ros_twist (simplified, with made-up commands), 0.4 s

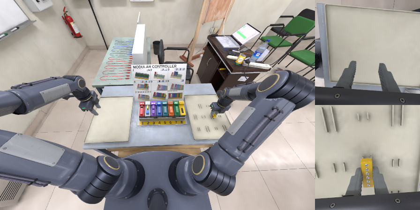R 434 -442 48, 0 -1 -100, 0 -100 1, 19. L 412 357 181, 0 0 -100, 100 0 0, 42. Base. Head -2 54. Camera 46 -3 729, 58 -2 -81, -4 -100 0

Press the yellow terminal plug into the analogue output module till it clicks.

right_twist: {linear: {x: 0.005, y: 0.078, z: 0.189}, angular: {x: 0.01, y: 0.00, z: 0.00}}
right_gripper: {position: 0.000}
left_twist: {linear: {x: 0.000, y: 0.000, z: 0.000}, angular: {x: 0.00, y: 0.00, z: 0.00}}
left_gripper: {position: 0.042}
cmd_vel: {linear: {x: 0.000, y: 0.000}, angular: {z: 0.000}}
head: {pan: 0.00, tilt: 0.00}
